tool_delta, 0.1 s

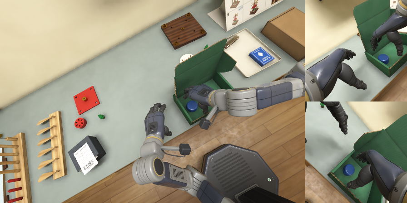R 82 583 200, 0 100 0, -68 0 73, 90, tips 14 -5 124, 21 100 126, 3 100 126, -12 99 122, -27 96 107. L -44 557 131, 23 93 30, 20 25 -95, 96, tips 16 12 123, 21 -106 124, 4 -106 125, -13 -107 122, -28 -103 103. Base. Camera 1484, -17 92 35, 98 18 0

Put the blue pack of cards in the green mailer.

R485464488500500495499t500500500i500500500m500500500r500501500l500503499 L500500500500500500500t500500500i500501500m500500500r500500500l500498500 B500500500
